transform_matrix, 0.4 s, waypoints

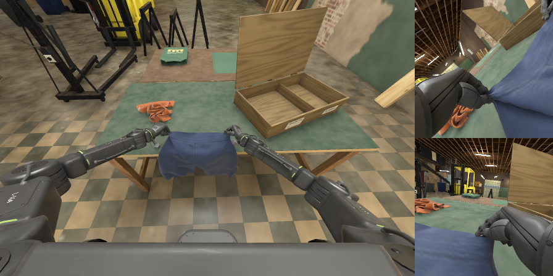R 628 -101 89, 35 60 -72, 93 -11 36, 0, tips 14 49 101, 20 38 104, 4 31 100, -8 36 47, -18 35 43. L 629 224 89, 38 -19 -91, -82 39 -42, 0, tips 13 -34 105, 18 -44 106, 3 -42 107, -10 -38 102, -23 -39 92. Base. Head 0 52. Camera 129 1 683, 61 0 -79, 0 -100 0
right matrix: -0.140 0.926 0.351 0.628 0.791 -0.109 0.603 -0.101 0.596 0.362 -0.717 0.089; gripper: 0.000; thumb: 0.014 0.049 0.101; index: 0.020 0.038 0.104; middle: 0.004 0.031 0.100; ring: -0.008 0.036 0.047; little: -0.018 0.035 0.043
left matrix: -0.431 -0.818 0.381 0.629 -0.902 0.389 -0.185 0.224 0.003 -0.423 -0.906 0.089; gripper: 0.000; thumb: 0.013 -0.034 0.105; index: 0.018 -0.044 0.106; middle: 0.003 -0.042 0.107; ring: -0.010 -0.038 0.102; little: -0.023 -0.039 0.092
base: 0.000 0.000 0.000
head: 0.001 0.906

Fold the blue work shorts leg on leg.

right matrix: -0.138 0.926 0.353 0.666 0.793 -0.110 0.599 -0.101 0.593 0.362 -0.719 0.087; thumb: 0.021 0.082 0.072; index: 0.012 0.018 0.092; middle: 0.002 0.019 0.090; little: -0.018 0.034 0.043
left matrix: -0.429 -0.818 0.384 0.667 -0.904 0.388 -0.181 0.223 -0.001 -0.425 -0.905 0.088; thumb: 0.021 -0.079 0.070; index: 0.015 -0.016 0.090; middle: 0.005 -0.025 0.096; little: -0.023 -0.040 0.092
